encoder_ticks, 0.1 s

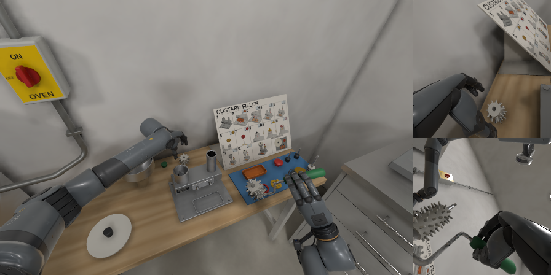R joints -14 8 -7 96 -28 60 7, 510 -170 228, 93 35 15, -30 43 85, 19, tips 17 25 124, 25 60 125, 6 60 125, -14 60 121. L joints 34 46 -36 82 46 -51 27, 695 272 96, 1 -12 -99, -99 10 -3, 79, tips 17 1 124, 28 -94 125, 6 -94 124, -13 -40 66. Torso joints 705. Base. Camera 134 18 670, 75 16 -64, 21 -98 0
1890,2144,1973,3139,1728,2736,2133,19,17,25,124,25,60,125,6,60,125,-14,60,121,2435,2575,1642,2986,2574,1464,2360,79,17,1,124,28,-94,125,6,-94,124,-13,-40,66,705,0,0,2048

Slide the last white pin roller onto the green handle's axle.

1889,2143,1973,3140,1729,2736,2134,4,21,59,110,24,43,118,6,49,120,-14,55,119,2434,2572,1640,2983,2570,1468,2361,78,17,0,124,28,-94,125,6,-94,124,-13,-40,66,705,0,0,2048
